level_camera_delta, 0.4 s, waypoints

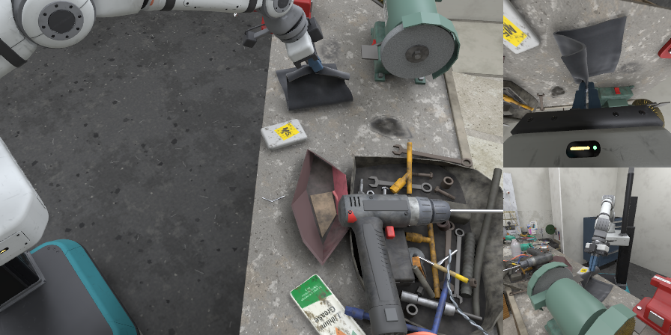R 139 673 748, 48 86 16, -13 -11 99, 4. Camera 775, 0 82 57, 100 0 0

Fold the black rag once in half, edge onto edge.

R498501508502500500502
